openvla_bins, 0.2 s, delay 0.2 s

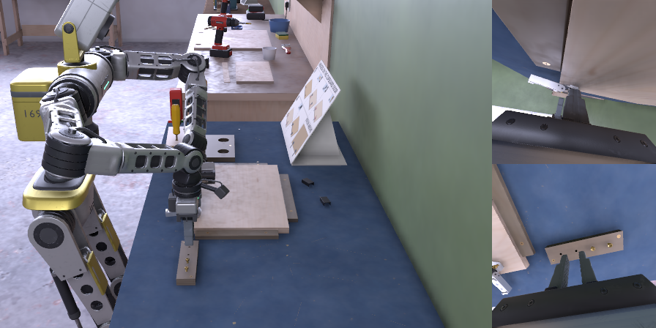R -137 178 1432, -1 92 40, 2 40 -92, 20. L -138 107 1661, 9 81 -58, 99 -3 10, 0. Base. Camera 1647, 1 -92 -40

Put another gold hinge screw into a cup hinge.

128 132 124 128 128 128 54 128 128 128 128 128 128 0 128 128 128
